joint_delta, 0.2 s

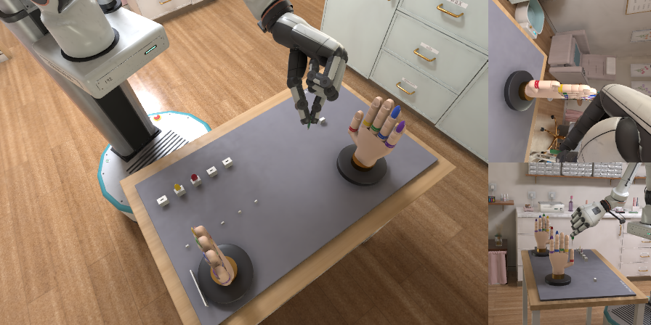R joints -22 28 110 -117 35 62, 737 110 934, 39 -62 -68, 86 52 2, 0, tips 21 54 177, 24 70 177, 9 64 89, -14 61 80, -31 59 72. Torso joints 518. Base. Camera 884 -257 1373, -38 37 -85, 79 61 -8

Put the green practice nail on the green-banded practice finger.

R524492470465390507501t504522492i502488495m500500500r500500500l501500500 B500500500
